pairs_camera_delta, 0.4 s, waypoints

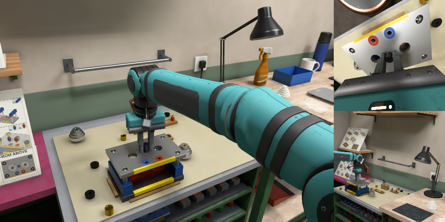R -67 116 798, -4 89 46, -94 12 -31, 18. Camera 601, 4 -89 -45

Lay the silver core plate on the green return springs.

position x=+0 y=+8 z=+4 grip=-18
